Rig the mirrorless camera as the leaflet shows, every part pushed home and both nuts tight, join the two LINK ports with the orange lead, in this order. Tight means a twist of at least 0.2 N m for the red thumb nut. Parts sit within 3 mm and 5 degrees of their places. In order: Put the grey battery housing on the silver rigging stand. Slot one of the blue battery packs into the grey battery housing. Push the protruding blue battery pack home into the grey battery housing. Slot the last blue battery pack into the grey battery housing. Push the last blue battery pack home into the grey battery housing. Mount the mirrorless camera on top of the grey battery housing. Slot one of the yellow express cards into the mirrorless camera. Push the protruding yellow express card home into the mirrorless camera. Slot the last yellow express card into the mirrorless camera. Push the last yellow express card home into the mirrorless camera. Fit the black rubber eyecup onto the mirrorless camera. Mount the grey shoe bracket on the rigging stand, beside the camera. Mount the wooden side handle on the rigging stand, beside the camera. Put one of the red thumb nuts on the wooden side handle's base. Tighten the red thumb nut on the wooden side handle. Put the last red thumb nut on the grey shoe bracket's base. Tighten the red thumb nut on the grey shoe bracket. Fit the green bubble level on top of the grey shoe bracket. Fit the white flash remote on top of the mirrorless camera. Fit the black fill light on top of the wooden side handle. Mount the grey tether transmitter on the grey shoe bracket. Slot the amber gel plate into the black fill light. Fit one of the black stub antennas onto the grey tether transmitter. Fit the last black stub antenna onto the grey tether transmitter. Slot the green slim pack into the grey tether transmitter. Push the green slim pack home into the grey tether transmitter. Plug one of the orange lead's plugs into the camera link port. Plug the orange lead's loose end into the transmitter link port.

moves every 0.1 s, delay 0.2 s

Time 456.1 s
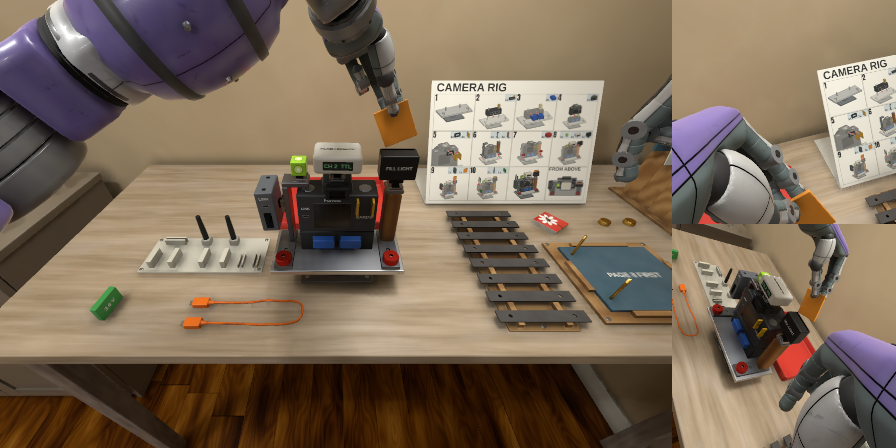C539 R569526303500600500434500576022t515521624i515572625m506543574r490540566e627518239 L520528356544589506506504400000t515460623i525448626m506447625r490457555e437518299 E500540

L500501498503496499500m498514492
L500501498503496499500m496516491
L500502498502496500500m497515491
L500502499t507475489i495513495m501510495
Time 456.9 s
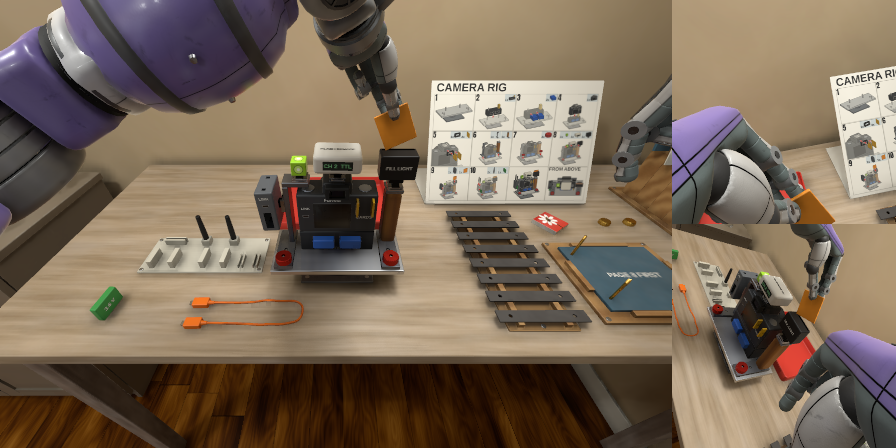C539 R569526303500600500434500576022t515521624i515572625m506543574r490540566e627518239 L520529355544589515514510401000t515459624i524447626m506447625r490457555e436519299 E500540

Lm501509495
hold
L500503501500500500500i493512495
Li493511495m501511494
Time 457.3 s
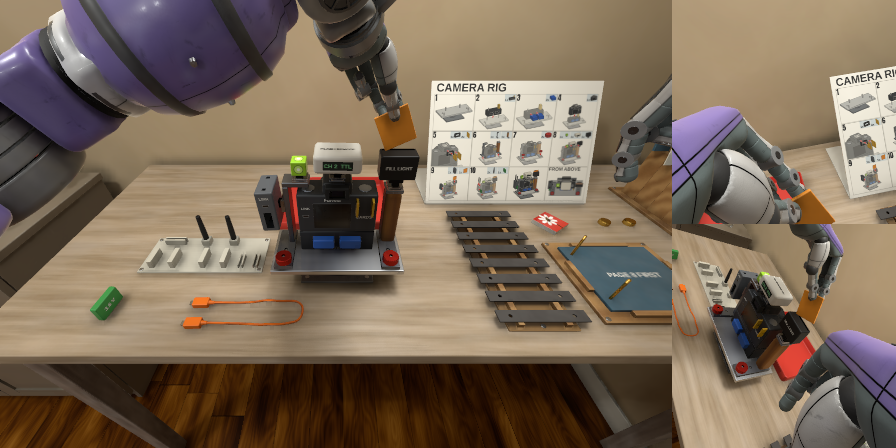C539 R569526303500600500434500576022t515521624i515572625m506543574r490540566e627518240 L520529355544589515514510401000t516460624i528449626m504447625r490457555e436519299 E500540

L500502500i493513494
L500500500i495517492
L500497500t505477489m499512493
hold
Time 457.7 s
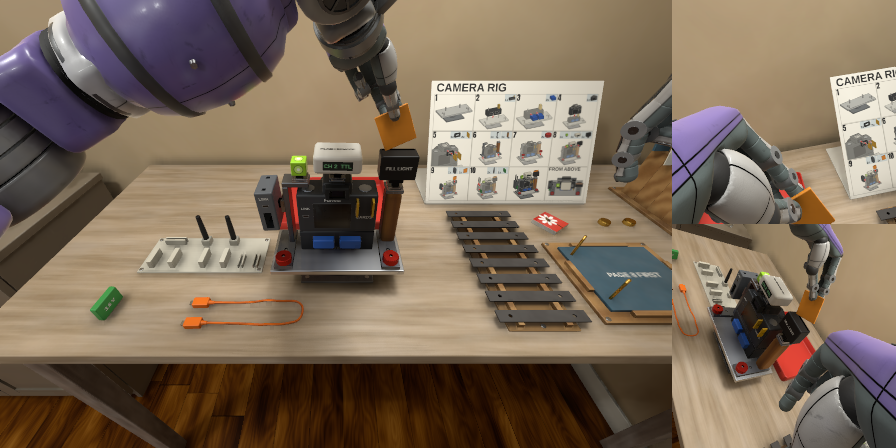C539 R569526303500600500434500576022t515521624i515572625m506543574r490540566e627518239 L520529355544588516514510402000t516459624i524447626m506447625r490457555e436519299 E500540

Li497518491
L500501501t504476489i498519491m500510494
L500503501i496517492
L500504500i495513494m499511494e497498499
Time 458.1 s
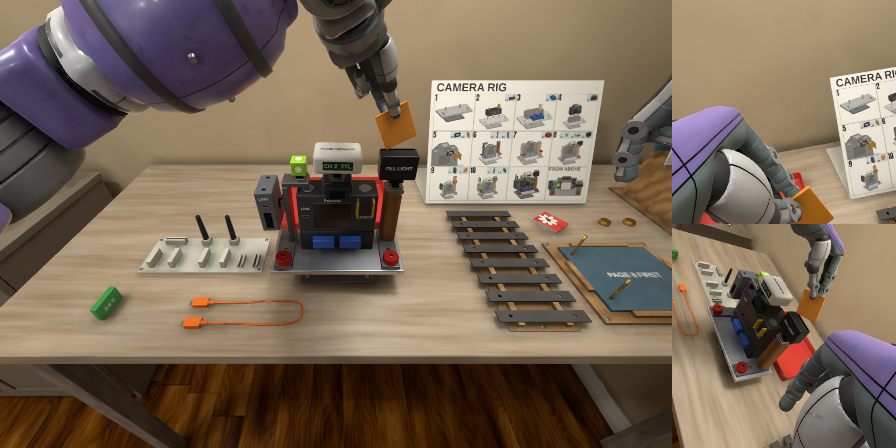C539 R569526303500600500434500576022t515521624i515572625m506543574r490540566e627518239 L520529355544588515514510401000t517460624i525448626m505448625r490457555e436518299 E500540

L500503500m498512493e497499499
Li493510496
L500502500
Li494513494m496514492
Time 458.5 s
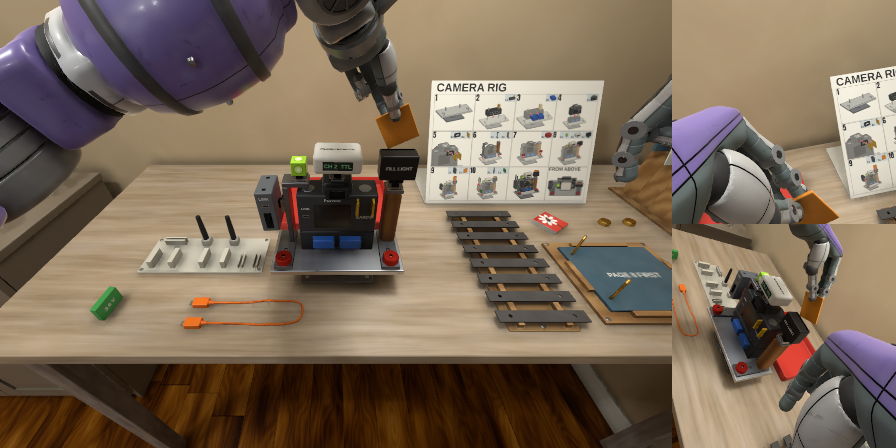C539 R569526303500600500434500576022t515521624i515572625m506543574r490540566e627518239 L520530355544588515514510402000t517460624i526449625m508447625r490457555e436518299 E500540

hold
L500501500i495516493m496514492
L500499500
L500497500
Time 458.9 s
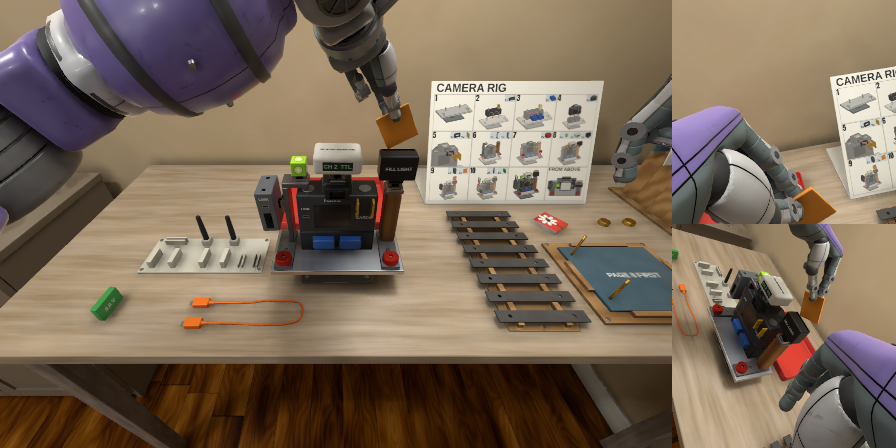C539 R569526303500600500434500576022t515521624i515572625m506543574r490540566e627518239 L520530355544588516514510402000t517460624i523448626m509448625r490457555e436518299 E500540

L500497501t503476489i498519491m499509495
L500498502m500507496
L500501501
L500502500
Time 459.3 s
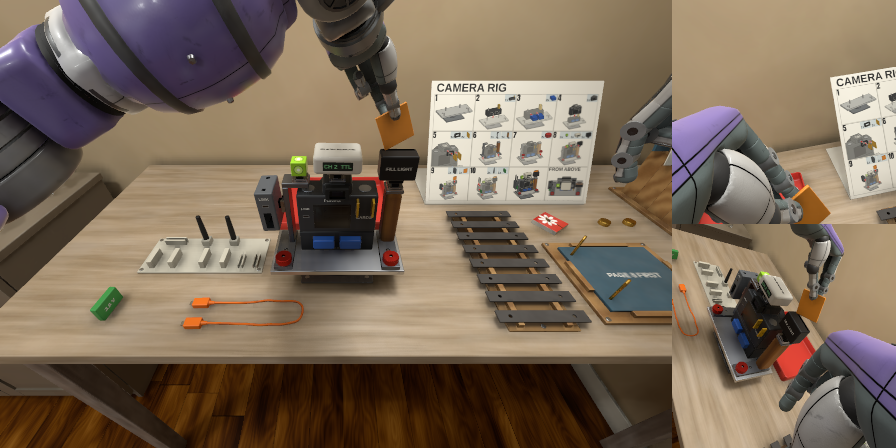C539 R569526303500600500434500576022t515521624i515572625m506543574r490540566e627518239 L520529355544589515514510401000t517460624i521447626m505450624r490457555e436518299 E500540

L500503500
L500503500t502476489i498518491
hold
hold
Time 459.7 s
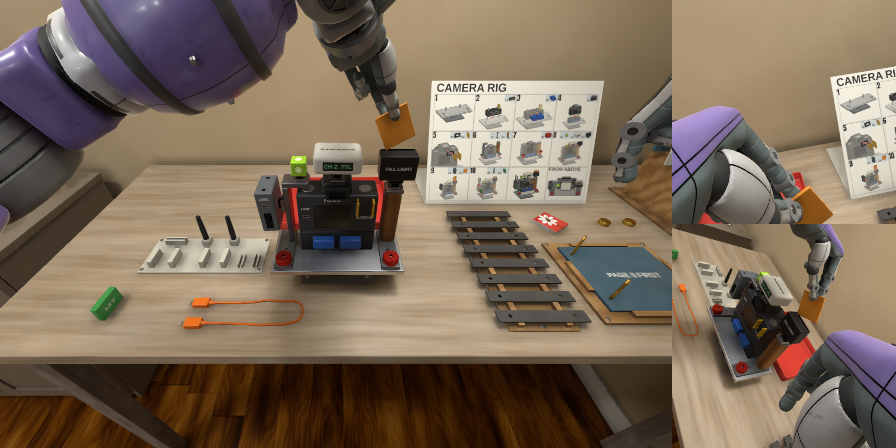C539 R569526303500600500434500576022t515521624i515572625m506543574r490540566e627518239 L520530355544588515514510402000t517460624i521448626m506449624r490457555e436518299 E500540

hold
L500499501t501476489i498519491
L500497501
L501496500i498518492
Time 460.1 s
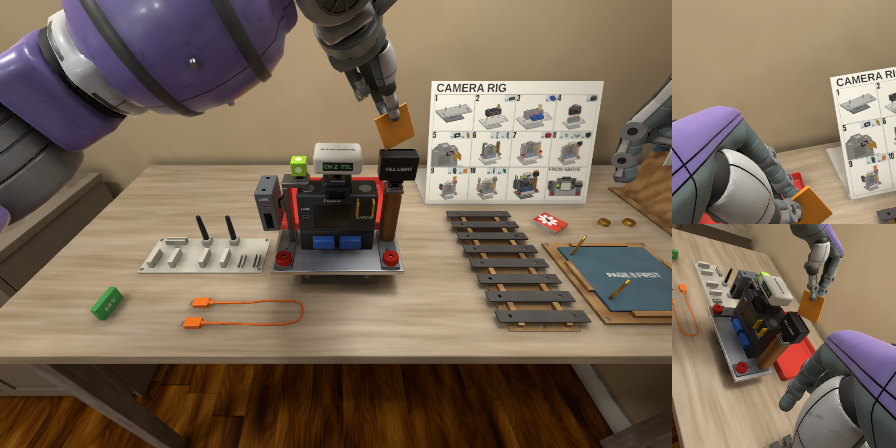C539 R569526303500600500434500576022t515521624i515572625m506543574r490540566e627518239 L520530355544588515514510402000t516460624i520447626m506449624r490457555e436518299 E500540

Li496513495m499511494
L500499500
Lt502477490i497516493
Li496513494
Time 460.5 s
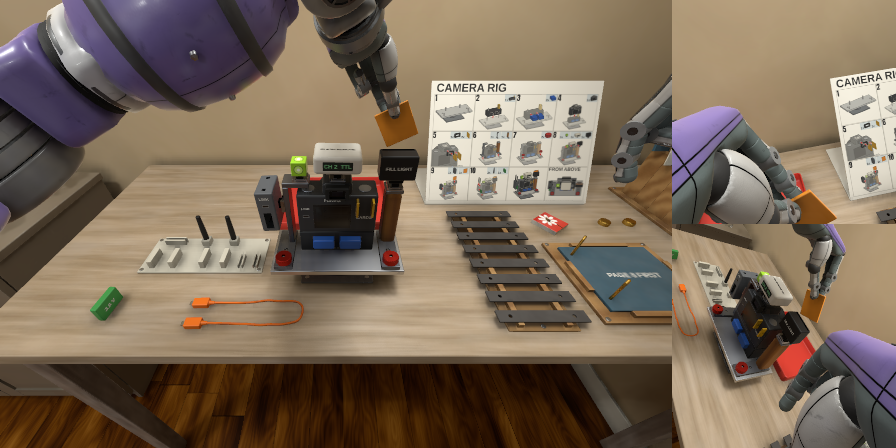C539 R569526303500600500434500576022t515521624i515572625m506543574r490540566e627518239 L520528355544589515514510401000t515460624i523448626m505447625r490457555e436518299 E500540

Lt502476489i495510495
Li495507496
L499501500498500501500i495510495
L499501501497500502500i495513494
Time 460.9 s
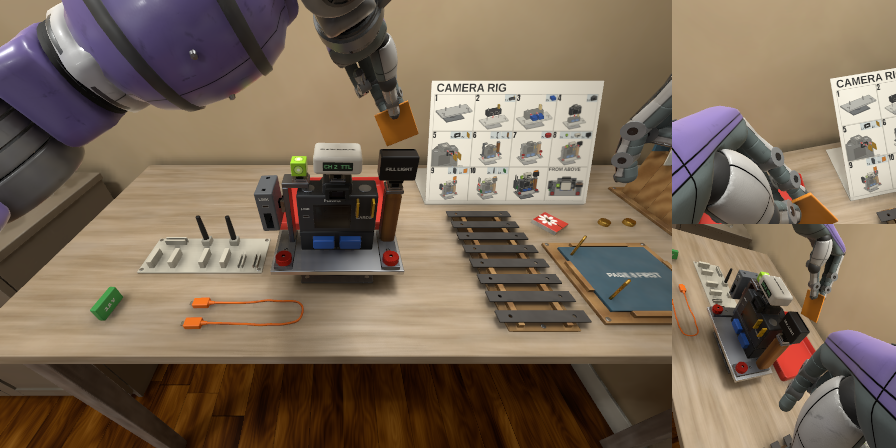C539 R569526303500600500434500576022t515521624i515572625m506543574r490540566e627518239 L520528355544588515514510401000t514460624i525449625m505447625r490457555e436518299 E500540

L500502501497500502500
L500503501t503477490i496515493
L500504500
L500503500
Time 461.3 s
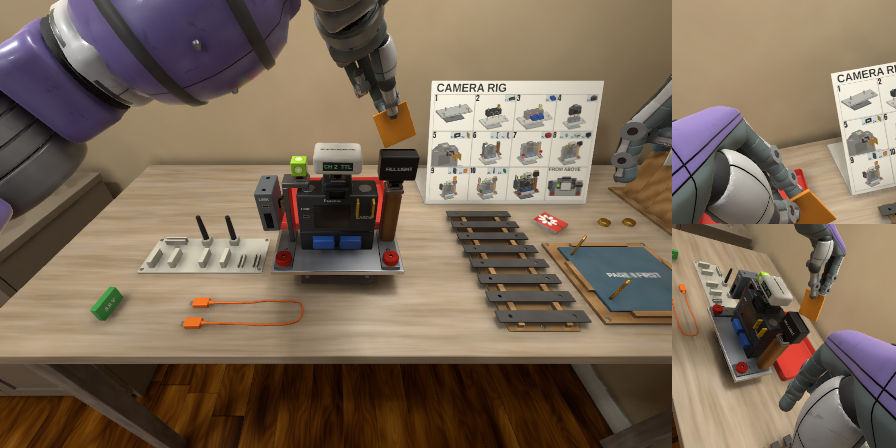C539 R569526303500600500434500576022t515521624i515572625m506543574r490540566e627518239 L520529356542590512514507401000t514460623i524448626m505447625r490457555e437517299 E500540

Li494510495
hold
hold
L500500500i494512494
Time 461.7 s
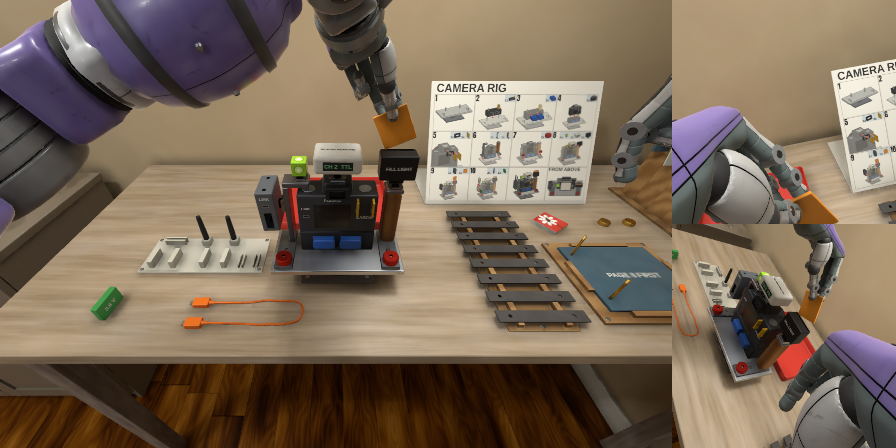C539 R569526303500600500434500576022t515521624i515572625m506543574r490540566e627518239 L520530356542590512514507401000t515460624i527450625m505447625r490457555e437518300 E500540

L500497500
Li494513494
L500499499
L500501499i495515494
